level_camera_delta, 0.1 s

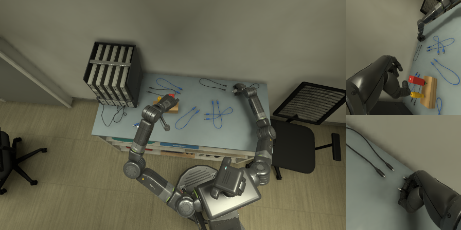R 516 1360 721, -14 99 0, 2 0 100, 0, tips 17 35 105, 19 55 106, 7 43 71, -10 40 63, -21 39 57. L -10 992 437, -2 93 35, -79 21 -58, 18, tips 17 -23 106, 17 -70 108, 6 -44 74, -10 -40 66, -21 -39 60. Base. Camera 1354, 1 93 36, 100 -1 0

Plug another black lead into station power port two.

R500493499500500500500t501511495i502489495m500500498r500500498l501501499 L500500500t500500500i500500500m500500500r500500500l500500500 B500500500
